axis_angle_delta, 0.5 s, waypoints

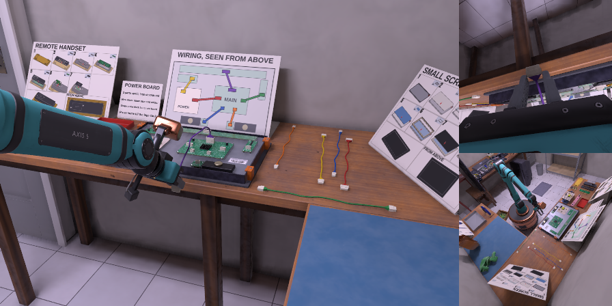R 632 18 824, 68 -1 -74, 2 100 0, 26. Base. Camera -105 -508 1347, 81 40 -44, 44 -90 -1

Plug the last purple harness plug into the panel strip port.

position: -0.5 -0.1 2.1; rotation: 0.07 0.98 0.20 0.6; gripper: 0.0
base: 0.0 0.0 0.0
